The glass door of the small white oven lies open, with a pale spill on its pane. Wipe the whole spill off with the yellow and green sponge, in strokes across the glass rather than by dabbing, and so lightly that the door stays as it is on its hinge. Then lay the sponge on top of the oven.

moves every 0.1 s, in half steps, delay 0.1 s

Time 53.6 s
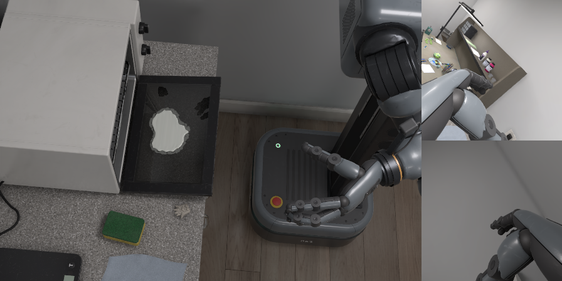C564 R493728501436513424427457554096t517487622i529606624m506607625r482607621e587809540 L550725343405514527527499596096t517513622i529394624m506393625r482393621e643795378

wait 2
L497498503505502503500
L492494506511506507500
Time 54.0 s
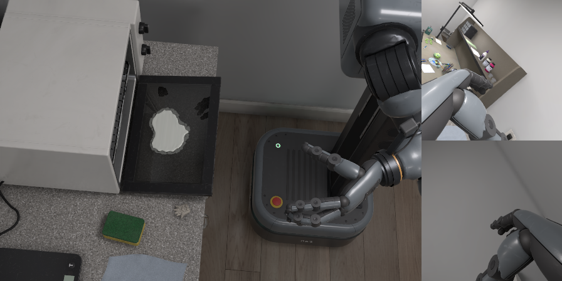C564 R493728501436513424427457554096t517487622i529606624m506607625r482607621e587809540 L550725343405514527527499596096t517513622i529394624m506393625r482393621e643795378

L486490507518508511500e498498493
L481486509527510516500e498494491
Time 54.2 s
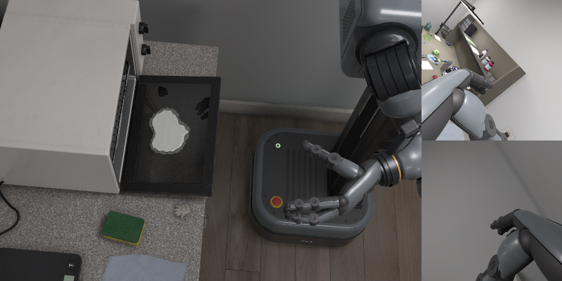C564 R493728501436513424427457554096t517487622i529606624m506607625r482607621e587809540 L549725344405510529529496596096t517513622i529394624m506393625r482393621e642795377

L478482513534514520500e494498490
L476478512542518522500e489498487
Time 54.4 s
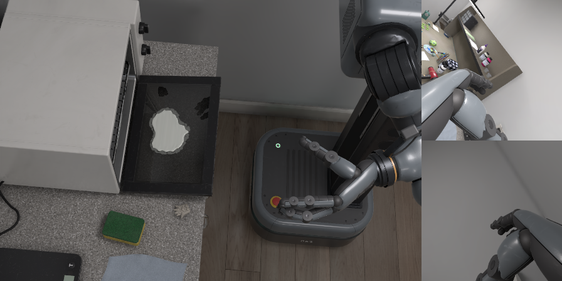C564 R493728501436513424427457554096t517487622i529606624m506607625r482607621e587809540 L547723345406501533533488594096t517513622i529394624m506393625r482393621e642794376

L474476514551522524500e488498484
L470474511562524525500e486498484
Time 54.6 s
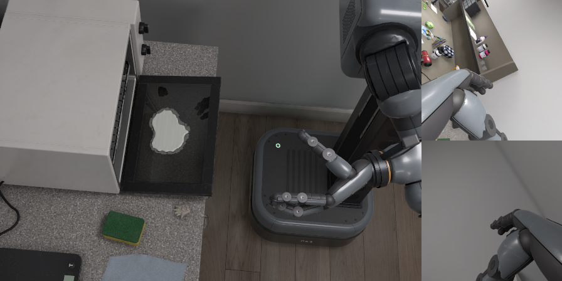C564 R493728501436513424427457554096t517487622i529606624m506607625r482607621e587809540 L545720346409488539541477588096t517513622i529394623m506393625r482393621e641794375

L469476508568526523500e484498483
L465476505575530522500e484496481
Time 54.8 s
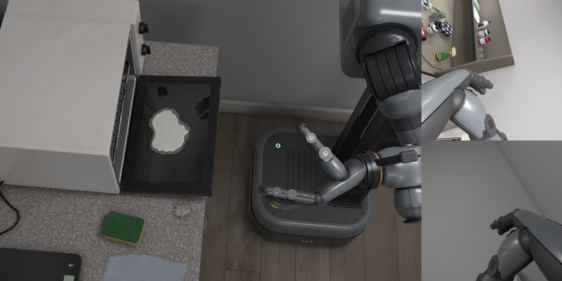C564 R493728501436513424427457554096t517487622i529606624m506607625r482607621e587809540 L541716348415469542552462577096t517513622i529394623m506393625r482393621e640794373

L463480498585532521500e482496481
L458486493593534517500e480496480
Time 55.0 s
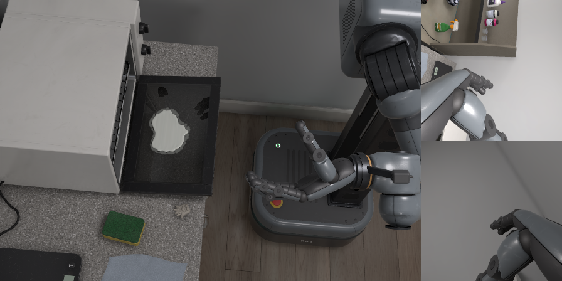C564 R493728501436513424427457554096t517487622i529606624m506607625r482607621e587809540 L538713348423450540564448557096t517513622i529394623m506393625r482393621e638794371

L454494488600536513500e481496478
L447504482606538508500e479494478
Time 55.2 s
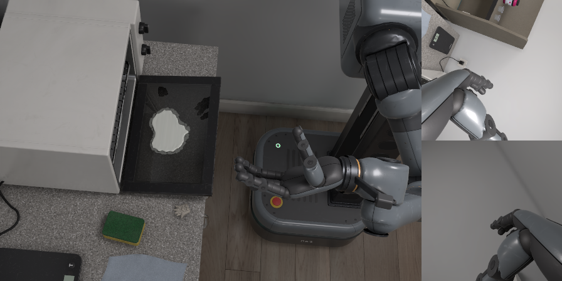C564 R493728501436513424427457554096t517487622i529606624m506607625r482607621e587809540 L534711347432433529573438527096t517513622i529394623m506393625r482393621e636793368

L439514479611540503500e477494477
L433528478615540498500
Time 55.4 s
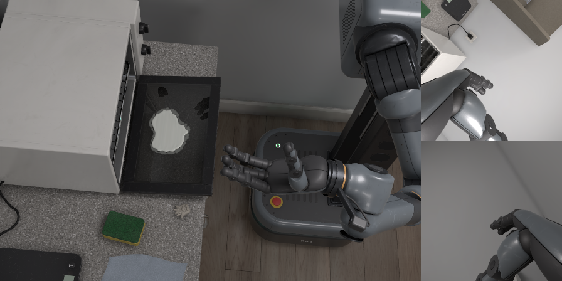C564 R493728501436513424427457554096t517487622i529606624m506607625r482607621e587809540 L528710345438422509577437490096t517513622i529394623m506393625r482393621e633793366

L428544476618540492500
L423558479620538487500
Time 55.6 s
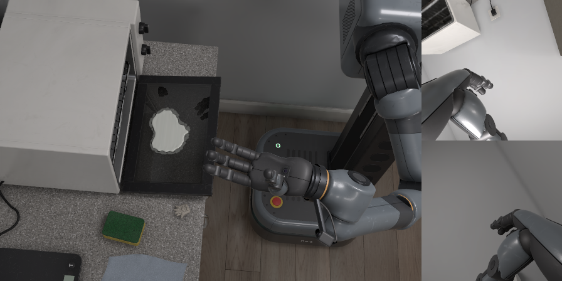C564 R493728501436513424427457554096t517487622i529606624m506607625r482607621e587809540 L520713341437423485573450452096t517513622i529394623m506393625r482393621e630792363

L417572484623536483500
L418586490622534479500
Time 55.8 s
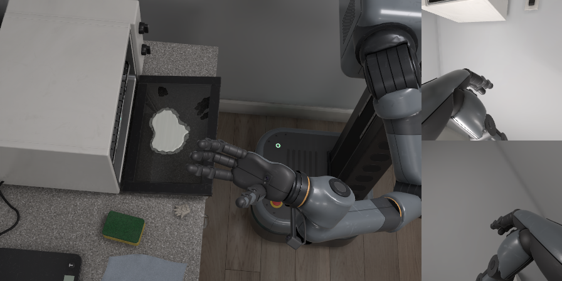C564 R493728501436513424427457554096t517487622i529606624m506607625r482607621e587809540 L511720338430439462561477424096t517513622i529394623m506393625r482393621e628791361

L420600497622532477500
L425608502621526475500
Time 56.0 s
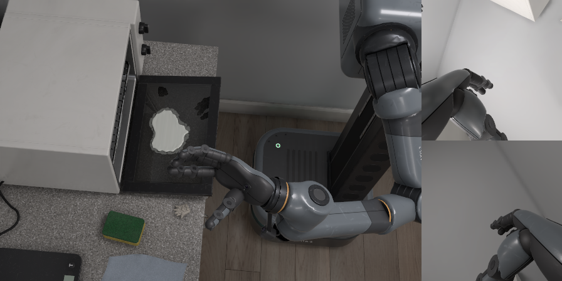C564 R493728501436513424427457554096t517487622i529606624m506607625r482607621e587809540 L502730336421465450550512414096t517513622i529394623m506393625r482393621e625790359

L430614508617520472500
L436622514614514471500
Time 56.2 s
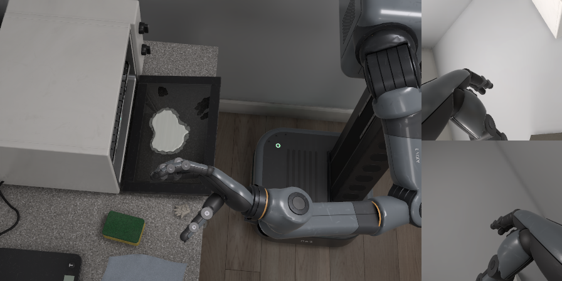C564 R493728501436513424427457554096t517487622i529606624m506607625r482607621e587809540 L493743336414496449543546423096t517513622i529394623m506393625r482393621e623789357

L446626516610508470500
L457626515603502470500
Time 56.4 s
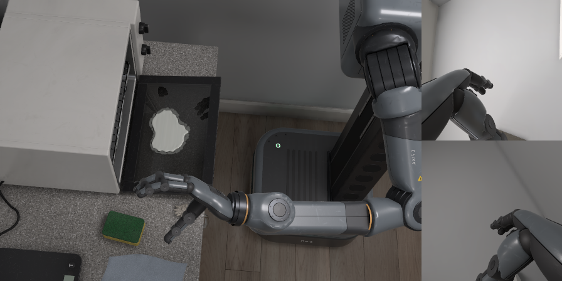C564 R493728501436513424427457554096t517487622i529606624m506607625r482607621e587809540 L485758338412527460546571446096t517513622i529394623m506393625r482393621e621787355

L467624516595496470500e483486485
L477618515587490470500e486482482
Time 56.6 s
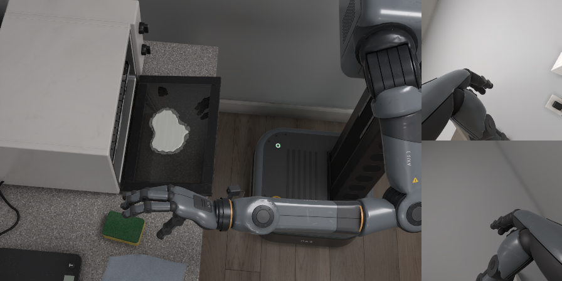C564 R493728501436513424427457554096t517487622i529606624m506607625r482607621e587809540 L480773340416550477554581477096t517513622i529394623m506393625r482393621e619787354

L485618510585484469500e488484484
L494610509576482471500e489486489
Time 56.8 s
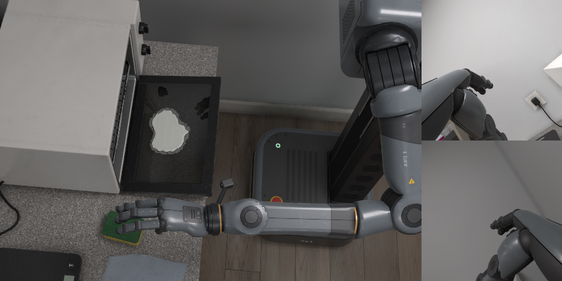C564 R493728501436513424427457554096t517487622i529606624m506607625r482607621e587809540 L477787343423564493563577506096t517513622i529394623m506393625r482393621e617785352

L500600506563480474500e490488491
L505592503554478477500e490490491
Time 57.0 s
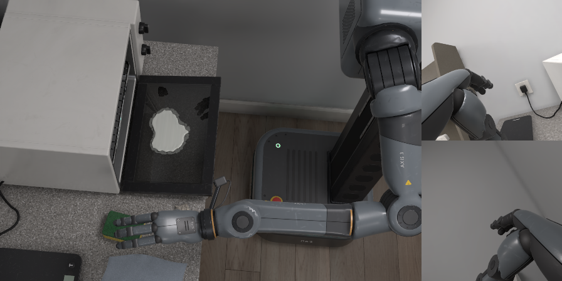C564 R493728501436513424427457554096t517487622i529606624m506607625r482607621e587809540 L477800344431571509570564532096t517513622i529394623m506393625r482393621e616784351

L510580503547478480500e492490492
L511568499540480482500e494490492
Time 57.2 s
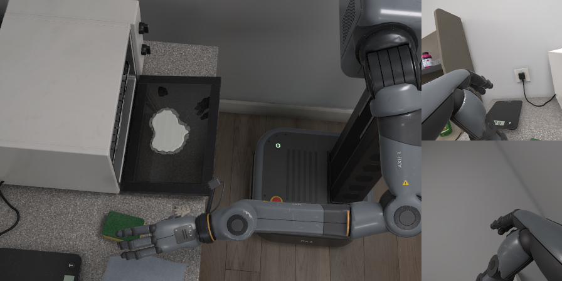C564 R493728501436513424427457554096t517487622i529606624m506607625r482607621e587809540 L477811345436574520572548550096t517513622i529394623m506393625r482393621e615783350

L511558499531482484500e494492492
L511546499522484487500e495494495
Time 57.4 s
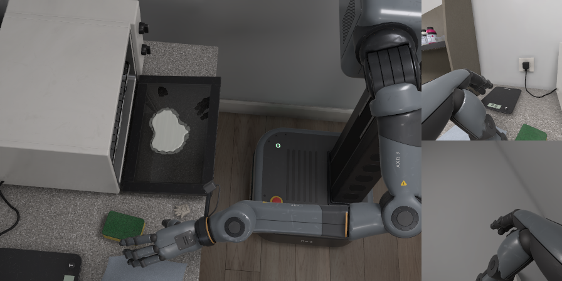C564 R493728501436513424427457554096t517487622i529606624m506607625r482607621e587809540 L478819345439575527570534562096t517513622i529394623m506393625r482393621e614782349

L509534498517488490500e497494497
L507520498510492494500e499496498
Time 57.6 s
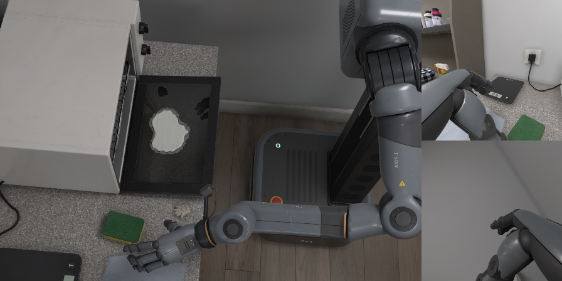C564 R493728501436513424427457554096t517487622i529606624m506607625r482607621e587809540 L480824345441575530567525570096t517513622i529394623m506393625r482393621e613782349

L504510499505496497500
hold
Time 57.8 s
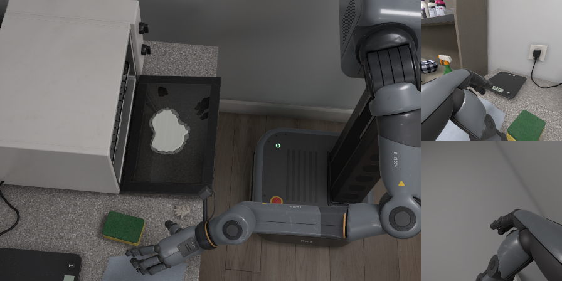C564 R493728501436513424427457554096t517487622i529606624m506607625r482607621e587809540 L480827345442575532566520573096t517513622i529394623m506393625r482393621e613781349

hold
hold
